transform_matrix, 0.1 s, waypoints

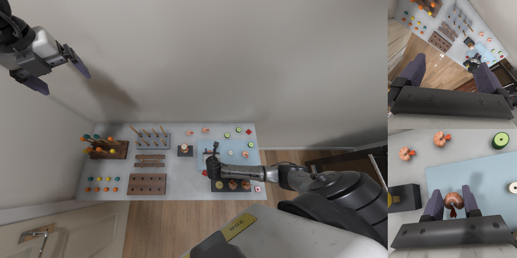R 315 -203 80, 58 -33 -74, -50 -87 0, 37. L 593 134 637, 0 0 -100, 0 -100 0, 94. Base. Head -30 69. Camera 208 -28 925, 31 -18 -93, -50 -86 0
right matrix: 0.645 -0.498 0.580 0.315 -0.370 -0.867 -0.333 -0.203 0.669 0.000 -0.744 0.080; gripper: 0.037
left matrix: 1.000 0.000 0.000 0.593 0.000 -1.000 -0.001 0.134 0.000 0.001 -1.000 0.637; gripper: 0.094
base: 0.000 0.000 0.000
head: -0.526 1.200

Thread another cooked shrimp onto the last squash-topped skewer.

right matrix: 0.646 -0.494 0.581 0.281 -0.367 -0.869 -0.332 -0.195 0.669 0.001 -0.743 0.117; gripper: 0.035
left matrix: 1.000 0.000 0.000 0.593 0.000 -1.000 0.000 0.133 0.000 0.000 -1.000 0.637
base: 0.000 0.000 0.001
head: -0.513 1.193
